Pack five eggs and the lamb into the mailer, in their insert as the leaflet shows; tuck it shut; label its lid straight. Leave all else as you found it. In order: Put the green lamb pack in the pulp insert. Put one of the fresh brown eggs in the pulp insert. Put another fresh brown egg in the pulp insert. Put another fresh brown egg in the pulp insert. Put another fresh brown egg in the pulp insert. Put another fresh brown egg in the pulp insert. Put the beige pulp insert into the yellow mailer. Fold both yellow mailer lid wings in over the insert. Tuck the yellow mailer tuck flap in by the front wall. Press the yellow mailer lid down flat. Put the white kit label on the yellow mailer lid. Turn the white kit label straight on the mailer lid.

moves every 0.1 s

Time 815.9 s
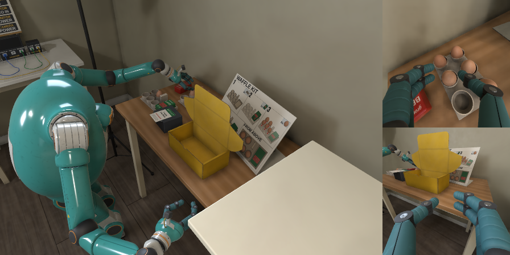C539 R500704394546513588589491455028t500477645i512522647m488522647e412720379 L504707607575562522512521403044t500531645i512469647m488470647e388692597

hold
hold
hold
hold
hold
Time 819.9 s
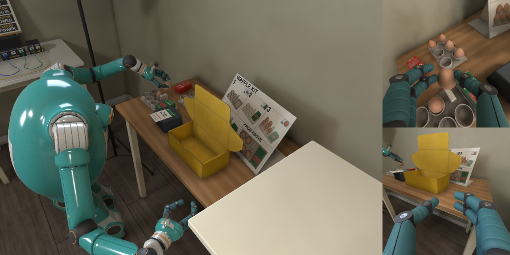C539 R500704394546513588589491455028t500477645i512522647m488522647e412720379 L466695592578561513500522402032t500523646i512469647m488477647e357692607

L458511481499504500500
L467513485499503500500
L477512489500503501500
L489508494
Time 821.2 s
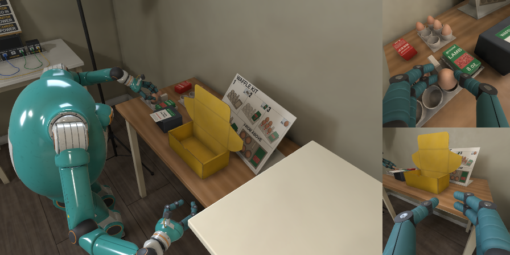C539 R500704394546513588589491455028t500477645i512522647m488522647e412720379 L451711585578562509495521402032t500523646i512469647m488477647e337697602

L500517500
L500514500e495510493
L500509500
hold
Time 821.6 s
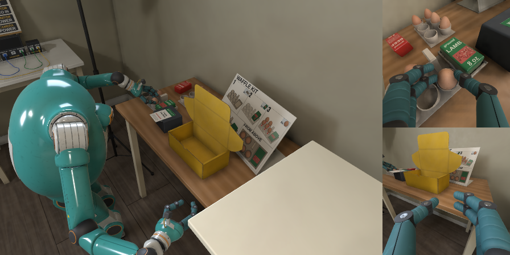C539 R500704394546513588589491455028t500477645i512522647m488522647e412720379 L451717585578562509495521402032t500523646i512469647m488477647e335701600

hold
hold
Lt500499500m500501500
Lt500499500m500501500
Lt500501500i500498500m500499500
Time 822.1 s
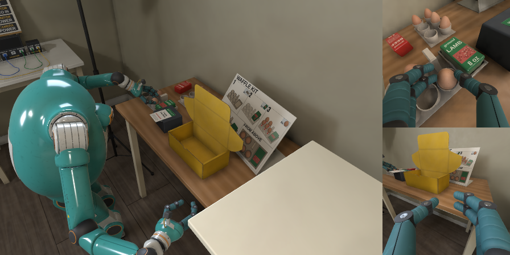C539 R500704394546513588589491455028t500477645i512522647m488522647e412720379 L451717585578562509495521402034t500523646i512469647m488476647e335701600

Lt500503500i500497500m500498500
Lt500504500i500495500m500497500
Lt500507500m500494500
Li500499500m500495500
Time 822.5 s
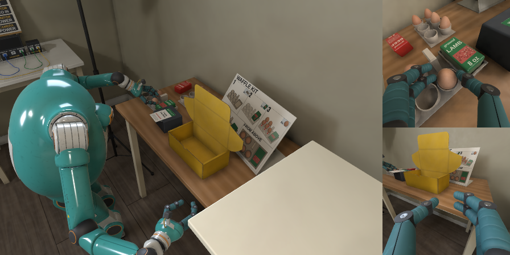C539 R500704394546513588589491455028t500477645i512522647m488522647e412720379 L451717585578562509495521402043t500529646i512464647m488472647e335701600

Li500503500
Li500506500
Li500505500
L500494500
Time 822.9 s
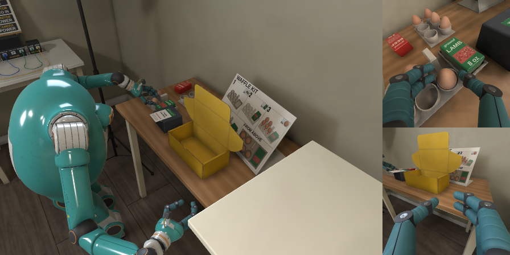C539 R500704394546513588589491455028t500477645i512522647m488522647e412720379 L451717585578562509495521402045t500531646i512469647m488470647e335701600

L500483500
L505476501
L515476502
L528480504500499500500
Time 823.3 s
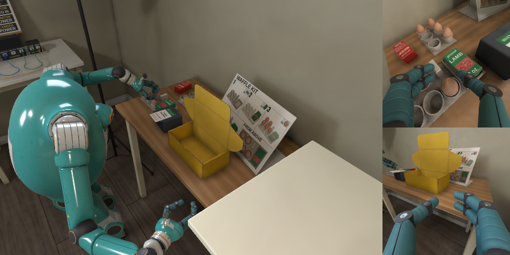C539 R500704394546513588589491455028t500477645i512522647m488522647e412720379 L455707586578562509495521402045t500531646i512470647m488470647e341697603

L540485506500498500500
L547488507500498500500
L550491508500498499500
L550494508500498499500
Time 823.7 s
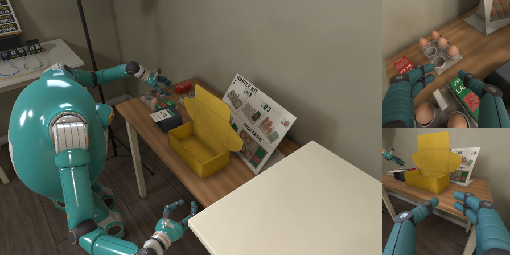C539 R500704394546513588589491455028t500477645i512522647m488522647e412720379 L475703589578562511498521402045t500531646i512470647m488470647e361696604

L550497508500498500500e547499490
L550500508500498500500
L550504507500498500500
L549507507501497499500
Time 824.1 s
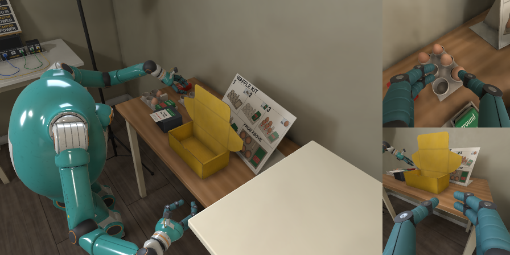C539 R500704394546513588589491455028t500477645i512522647m488522647e412720379 L497703592577562514501521402045t500531646i512470647m488470647e381694599

L548509508
L541510507500498500500
L532509505
L520507503
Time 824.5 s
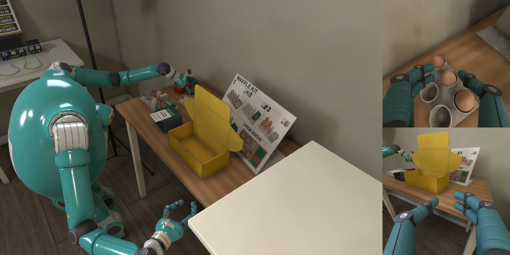C539 R500704394546513588589491455028t500477645i512522647m488522647e412720379 L513707594577562515503521402045t500531646i512470647m488470647e395691593

L508504502
hold
hold
hold
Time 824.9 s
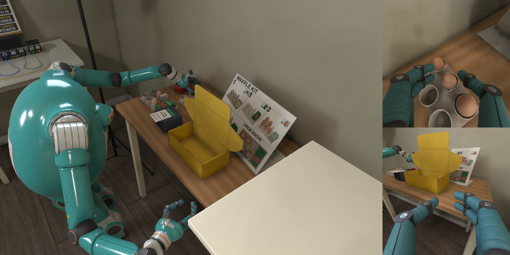C539 R500704394546513588589491455028t500477645i512522647m488522647e412720379 L514707594577562516503521402045t500531646i512470647m488470647e397691592

L503507501t500502500i500499500m500499500
L505514501
L504517500e501509493
L502516500
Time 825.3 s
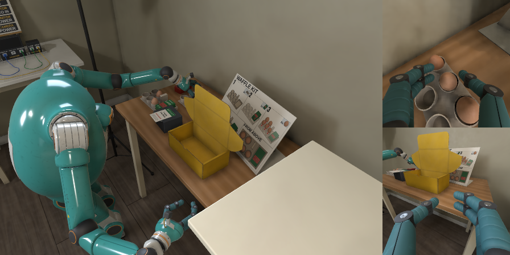C539 R500704394546513588589491455028t500477645i512522647m488522647e412720379 L516713595577562515503521402047t500533646i512469647m488469647e397693590

L500515499
L499513500
L500508500
L500502500
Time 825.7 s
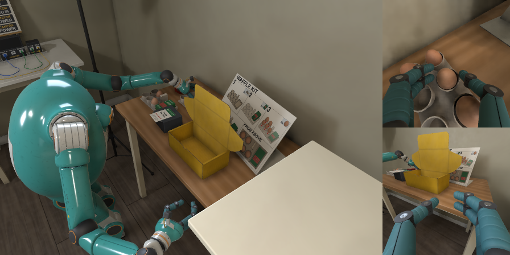C539 R500704394546513588589491455028t500477645i512522647m488522647e412720379 L516717595577562516503521402047t500533646i512469647m488469647e397695589

hold
hold
Lt500490500m500508500
Lt500489500m500510500
hold
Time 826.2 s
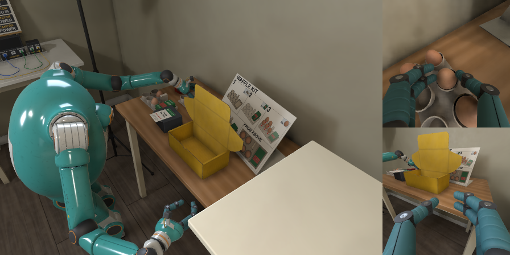C539 R500704394546513588589491455028t500477645i512522647m488522647e412720379 L516717595577562516503521402036t500525646i512469647m488475647e397695589

hold
Lt500497499m500504499
Lt500496498m500507498
Lt500494497m500509497
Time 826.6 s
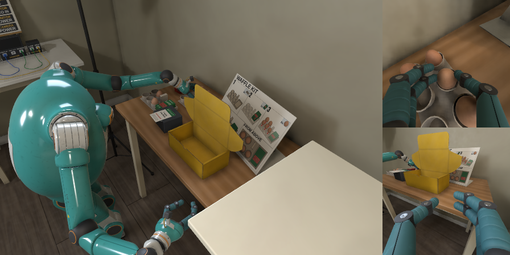C539 R500704394546513588589491455028t500477645i512522647m488522647e412720379 L516717595577562516503521402034t500523646i512469647m488477647e397695589

Lt500494497m500511496
Lt500493497m500513496
Lt500492497m500514495
hold
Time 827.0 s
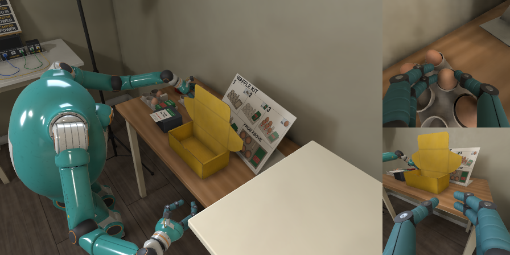C539 R500704394546513588589491455028t500477645i512522647m488522647e412720379 L516717595577562516503521402033t500523645i512469647m488478646e397695589

hold
L500488500
L499476500
L495469502
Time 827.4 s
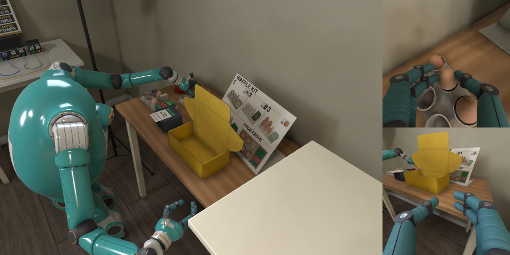C539 R500704394546513588589491455028t500477645i512522647m488522647e412720379 L515711595577562516503521402033t500523645i512469647m488478646e397693590

L488470504500501500500
L476471508500502500500
L464474511500503500500e472497521
L457478513500503500500e465498522
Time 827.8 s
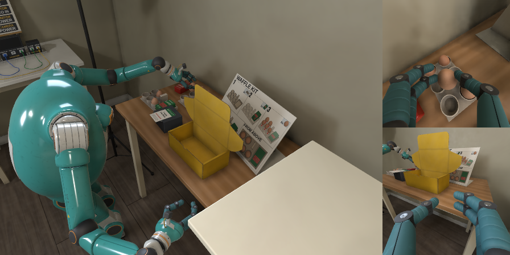C539 R500704394546513588589491455028t500477645i512522647m488522647e412720379 L503699598578561513500521402033t500523645i512469647m488478646e390690597

L454481514500504500500e461496522
L453484515500504500500e457495520
L451489515499504501500e454495518
L450494516499504501500
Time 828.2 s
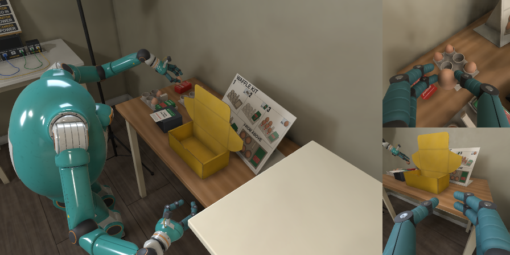C539 R500704394546513588589491455028t500477645i512522647m488522647e412720379 L483692605578562509495521402033t500523645i512469647m488478646e372688606

L450499516500504501500
L451504515500504500500
L451509515500503500500
L453513514500503500500e447499498
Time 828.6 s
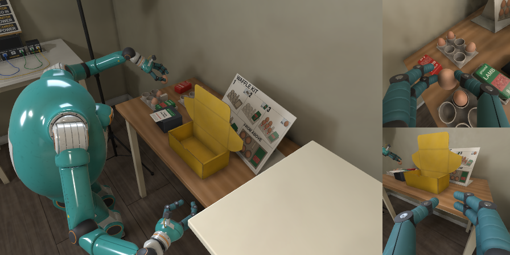C539 R500704394546513588589491455028t500477645i512522647m488522647e412720379 L461695611579562506490521403033t500523645i512469647m488478646e348686610

L456515513500503500500e452500494
L465515511499503501500
L475512508
L488507505500501500500
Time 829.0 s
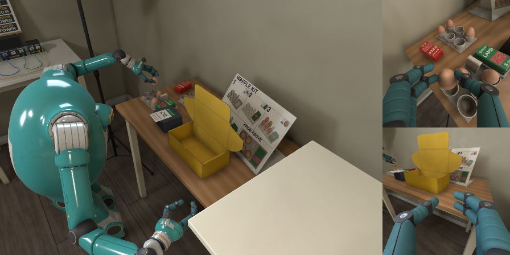C539 R500704394546513588589491455028t500477645i512522647m488522647e412720379 L448701615578562503487521403033t500523645i512469647m488478646e331685607

L496503502
L500500500
hold
L500502500
L500511500
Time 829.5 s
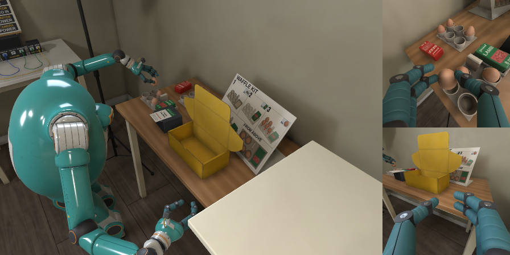C539 R500704394546513588589491455028t500477645i512522647m488522647e412720379 L448701616579562502486521403033t500523645i512469647m488478646e330686607

L500520500
L500521500
L500519500
L499519499
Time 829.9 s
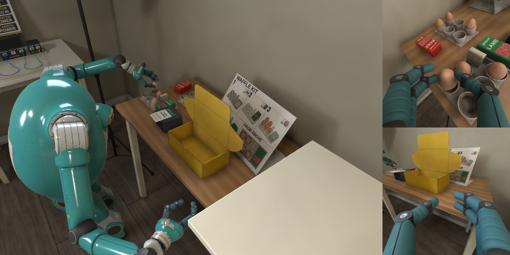C539 R500704394546513588589491455028t500477645i512522647m488522647e412720379 L448709615579562502487521403033t500523645i512469647m488478646e329689605

L499518500
L500516500
L500515500
L500509500
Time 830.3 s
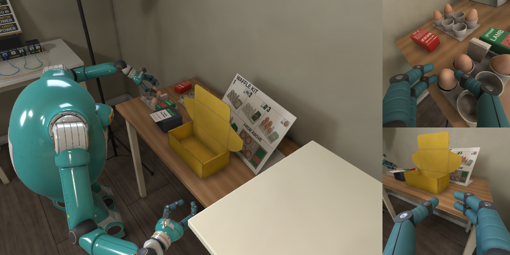C539 R500704394546513588589491455028t500477645i512522647m488522647e412720379 L448717615579562502487521403033t500523645i512469647m488478646e328693603

L500503500
hold
hold
Lt500499500m500501500
Lm500501500
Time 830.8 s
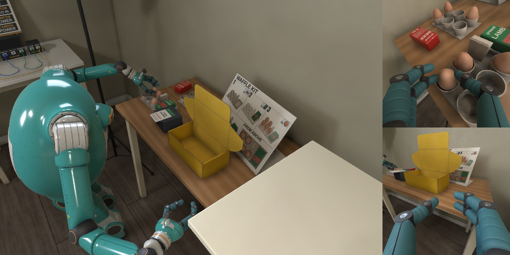C539 R500704394546513588589491455028t500477645i512522647m488522647e412720379 L448717615579562503487521403034t500524645i512469647m488477646e328693603

Lt500501500i500499500m500499500
Lt500502500i500497500m500499500
Lt500503500i500496500m500497500
Lt500503500i500498500
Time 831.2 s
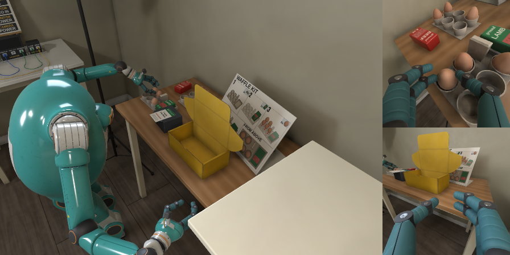C539 R500704394546513588589491455028t500477645i512522647m488522647e412720379 L448717615579562503487521403039t500526645i512466647m488475647e328693603

Lt500504500i500501500m500496500
Li500504500m500496500
L500498500t500503500
L500488500
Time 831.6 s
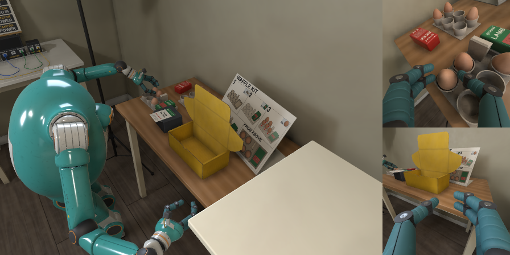C539 R500704394546513588589491455028t500477645i512522647m488522647e412720379 L448717615578562502487521403043t500530645i512469647m488471647e328693603

L502477500m500499500
L513474501500499500500m500499500e516494508
L526477501500497500500
L540483501500495500500
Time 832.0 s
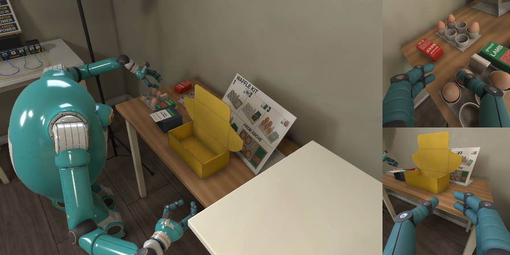C539 R500704394546513588589491455028t500477645i512522647m488522647e412720379 L455706616578562505489521403044t500531645i512470647m488470647e335690606

L550486501500495500500
L554491500500494500500
L554493500500494500500
L554496500500494500500e557504491
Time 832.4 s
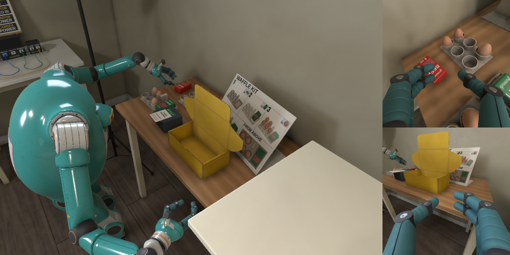C539 R500704394546513588589491455028t500477645i512522647m488522647e412720379 L478702616578562511497521402044t500531645i512470647m488470647e359691607

L554499501501494499500e556502487
L554502500501494499500e554499484
L554505501501494500500e553496482
L553508501500494500500
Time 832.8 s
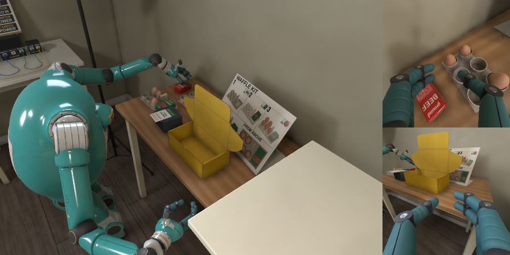C539 R500704394546513588589491455028t500477645i512522647m488522647e412720379 L502704616576562518505521402044t500531645i512470647m488470647e383690601

L550510501500494499500
L541509500501495499500
L530509500501496500500
L516505501
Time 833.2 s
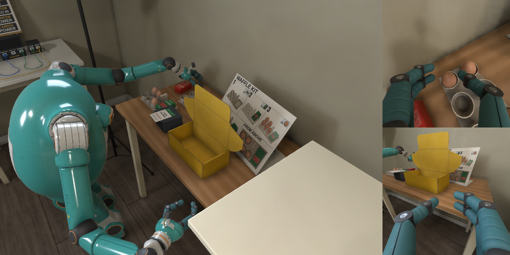C539 R500704394546513588589491455028t500477645i512522647m488522647e412720379 L518707616575562522511521403044t500531645i512470647m488470647e400686592

hold
hold
hold
L502508501t500502500i500499500m500498500
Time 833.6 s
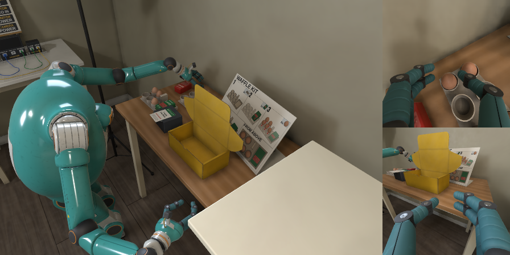C539 R500704394546513588589491455028t500477645i512522647m488522647e412720379 L518707617575562523512521403044t500531645i512470647m488470647e401685592

L504515502
L503518501
L501516500i500499500
L500515500
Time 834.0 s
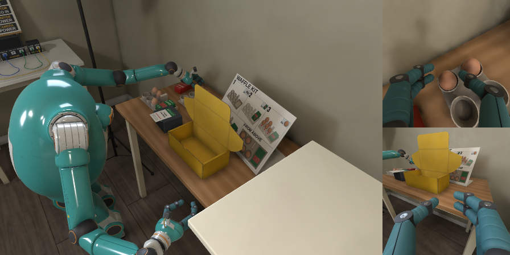C539 R500704394546513588589491455028t500477645i512522647m488522647e412720379 L519714617575562523512521403047t500533645i512469647m488469647e402687590

L500513501
L500508500
hold
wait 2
Lt500490500m500510500
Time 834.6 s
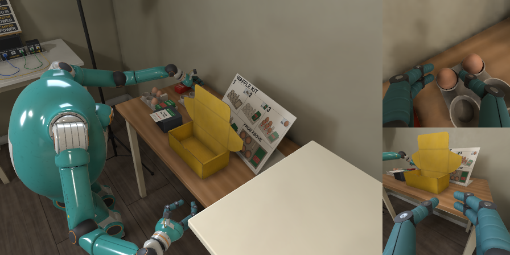C539 R500704394546513588589491455028t500477645i512522647m488522647e412720379 L519717617575562523512521403047t500533645i512469647m488468647e402688589

hold
hold
hold
Lt500496500m500505499
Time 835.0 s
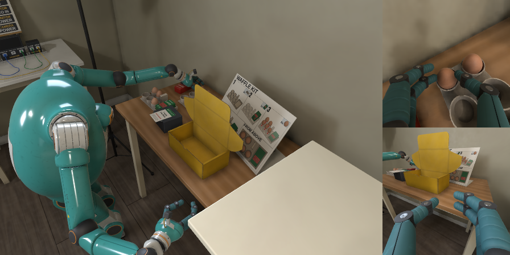C539 R500704394546513588589491455028t500477645i512522647m488522647e412720379 L519717617575562523512521403035t500524646i512469647m488476647e402688589

Lt500495500m500508499
Lt500493500m500510498
Lt500492499m500512497
Lt500492498m500513496
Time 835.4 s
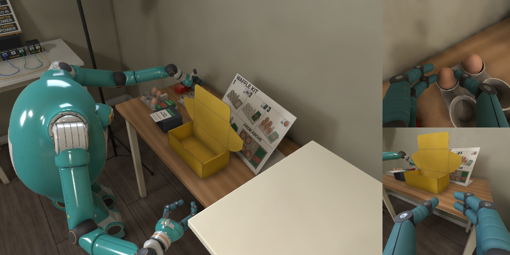C539 R500704394546513588589491455028t500477645i512522647m488522647e412720379 L519717617575562523512521403033t500523647i512469647m488477647e402688589

Lt500491497m500515495
hold
hold
L500488501
